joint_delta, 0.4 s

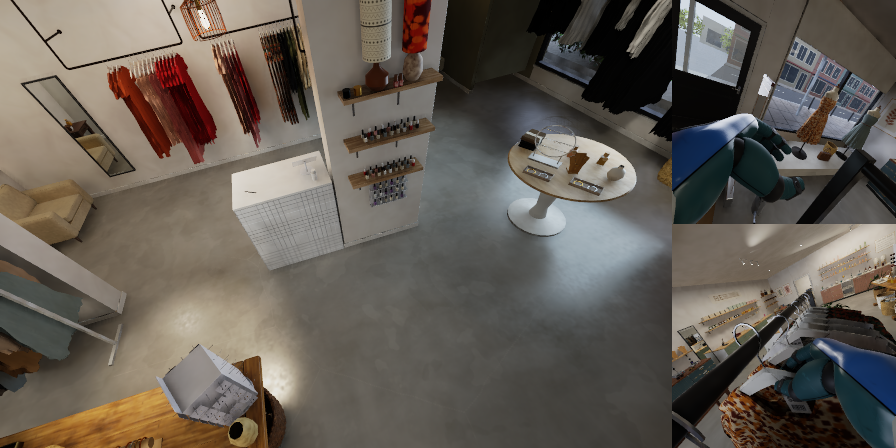R joints 86 72 -85 90 -150 73 -13, 766 -401 1485, 91 0 -42, 0 -100 0, 7, tips 16 52 122, 21 74 125, 4 75 124. L joints 39 55 -8 116 5 -100 127, 647 401 1528, 91 2 -42, 2 -100 0, 37, tips 15 -21 124, 22 -73 126, 4 -73 125. Torso joints 935. Base. Camera -748 -2314 2783, -65 8 -75, 26 96 -13

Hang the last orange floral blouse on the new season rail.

R483489492495482494523493t506525485i499478493m500491497 L499500501502500499500500
